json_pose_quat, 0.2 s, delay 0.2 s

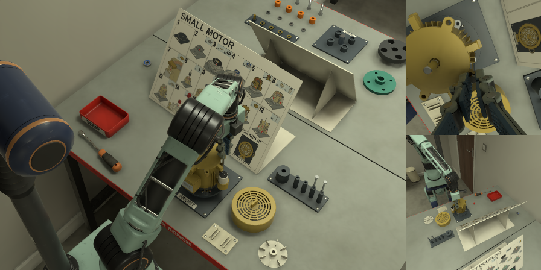R 504 104 180, 0 -1 -100, 100 -6 0, 9. Base. Camera -240 -492 1458, 46 42 -78, 69 -73 1
{"arm": {"position": [0.504, 0.104, 0.180], "rotation": [0.002, 0.727, 0.687, -0.002], "gripper": 0.009}, "base": [0.000, 0.000, 0.000]}

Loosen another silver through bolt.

{"arm": {"position": [0.503, 0.105, 0.180], "rotation": [0.002, 0.339, 0.941, -0.001], "gripper": 0.000}}
